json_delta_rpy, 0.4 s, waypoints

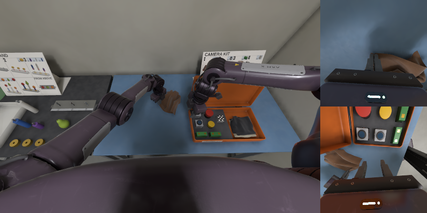R 422 -190 163, -1 7 -100, -99 -13 0, 41. L 590 -22 14, -5 -5 -100, 71 -70 0, 2. Base. Head -3 58. Camera 124 -6 723, 52 -2 -85, -5 -100 0

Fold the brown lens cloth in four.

{"right": {"position": {"x": 0.7, "y": -0.3, "z": -0.6}, "rotation": {"roll": 0.0, "pitch": 0.1, "yaw": -0.1}}, "left": {"position": {"x": -4.3, "y": 8.5, "z": 6.9}, "rotation": {"roll": -0.1, "pitch": -0.3, "yaw": 0.8}, "grip": 0.00}, "base": {"forward": 0.1, "left": -0.8, "turn_left": 0.0}, "head": {"pan": 0.0, "tilt": -0.1}}
